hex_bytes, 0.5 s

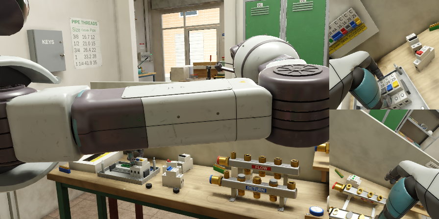R 306 237 1016, 1 100 0, 64 0 77, 119, tips 21 -14 152, 30 130 154, 6 130 155. L -149 463 1283, 2 100 1, -47 2 -88, 23, tips 21 -27 153, 22 -86 154, 9 -55 79. Base. Camera 1421, -1 19 98, 100 5 0

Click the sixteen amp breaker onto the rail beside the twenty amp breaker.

8008008008008008000008008008008008008008008008007FF80870C7F17FC7FBEEE800800800800800800800800800800800800
